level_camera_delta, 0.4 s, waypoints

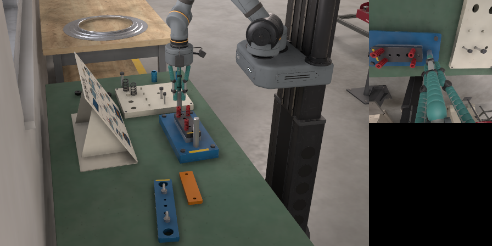R -15 752 1569, 0 100 0, -88 0 48, 19. Base. Camera 879, 0 48 88, 100 -1 0

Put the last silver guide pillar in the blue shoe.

R500500500500500500511
